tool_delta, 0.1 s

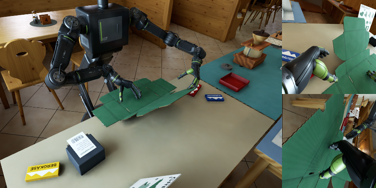R -23 713 865, 34 56 -76, 88 10 47, 96, tips 15 -12 123, 21 97 126, 4 107 125, -13 107 122, -28 104 102. L 306 631 938, -72 65 -24, -46 -18 87, 88, tips 15 5 125, 21 -98 125, 4 -99 125, -13 -99 122, -28 -99 105. Base. Camera 1517, 4 62 79, 100 -6 0

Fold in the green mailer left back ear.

R508497505503501497499t500500500i507496501m500500500r500500500l500500500 L498506502504490514501t500501500i500500500m500500500r500501500l500500500 B500500500
